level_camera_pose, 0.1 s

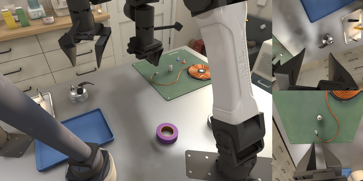R 47 341 586, -2 100 -1, 59 1 -81, 22. L -166 270 478, -2 100 5, -99 -2 16, 75. Camera 401, -4 62 78, 100 6 0
R512585397498600499559501419022 L459568369498600505401498516075

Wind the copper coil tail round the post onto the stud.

R511586397498600499565501424022
